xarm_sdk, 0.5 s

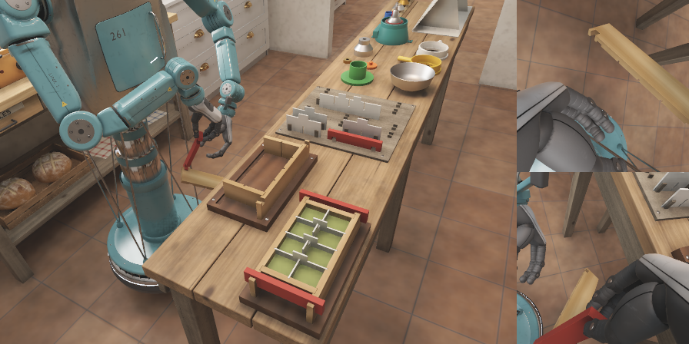R 310 10 824, -39 -17 -91, 71 57 -41, 7, tips 15 35 125, 25 56 126, 6 58 125. L 224 115 675, -38 -88 -30, -50 -7 86, 32, tips 15 -23 125, 24 -71 126, 7 -71 125. Base. Camera 1001 -722 1479, -43 64 -63, 85 52 -6
right.set_servo_cartesian([310.1, 9.8, 823.8, -155.8, -5.9, 126.4])
right.set_gripper_position(60)
right.move_thumb(15.5, 34.9, 124.8)
right.move_index(24.8, 55.7, 125.7)
right.move_middle(6.4, 57.7, 125.1)
left.set_servo_cartesian([224.3, 114.9, 675.1, 109.0, -24.3, -31.6])
left.set_gripper_position(285)
left.move_thumb(15.2, -23.4, 124.8)
left.move_index(24.1, -70.5, 125.6)
left.move_middle(6.7, -70.6, 125.3)
base.move(0.0, 0.0, 0.0)

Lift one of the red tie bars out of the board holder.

right.set_servo_cartesian([310.8, 15.1, 829.0, -155.7, -6.0, 126.8])
right.set_gripper_position(0)
right.move_thumb(18.0, 51.9, 119.4)
right.move_index(21.8, 44.3, 121.1)
right.move_middle(5.9, 50.5, 121.8)
left.set_servo_cartesian([233.6, 104.0, 670.0, 101.0, -12.1, -12.7])
left.set_gripper_position(286)
left.move_thumb(15.3, -23.6, 124.8)
left.move_index(24.0, -70.1, 125.6)
left.move_middle(6.7, -70.2, 125.3)
base.move(0.1, 0.0, 0.0)
